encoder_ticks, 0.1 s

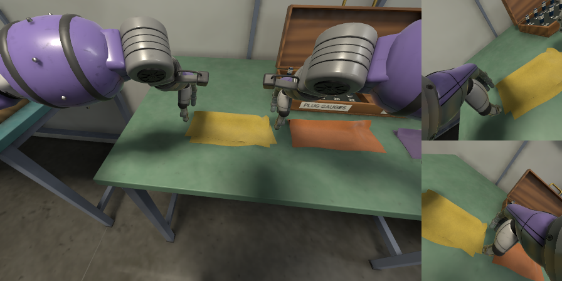R joints -47 137 78 117 -124 73 -99, 549 -107 94, 4 0 -100, 100 0 4, 46, tips 15 16 125, 21 78 125, 4 78 125, -12 77 122. L joints 117 48 -83 119 52 -81 72, 544 129 93, 5 0 -100, -100 0 -5, 47, tips 15 -16 125, 21 -78 126, 4 -77 126, -13 -78 121. Torso joints 362. Base. Head 9 49. Camera 183 12 388, 65 10 -75, 15 -99 0
1508,3604,2939,3375,641,2881,919,46,15,16,125,21,78,125,4,78,125,-12,77,122,3380,2593,1100,3399,2637,1123,2865,47,15,-16,125,21,-78,126,4,-77,126,-13,-78,121,362,0,0,2048,2147,2602

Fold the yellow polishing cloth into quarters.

1472,3606,2909,3383,554,2854,960,47,15,16,125,21,78,125,4,77,125,-13,78,123,3335,2594,1078,3424,2548,1139,2914,47,15,-16,125,21,-78,126,4,-77,126,-13,-78,121,362,0,0,2048,2147,2602
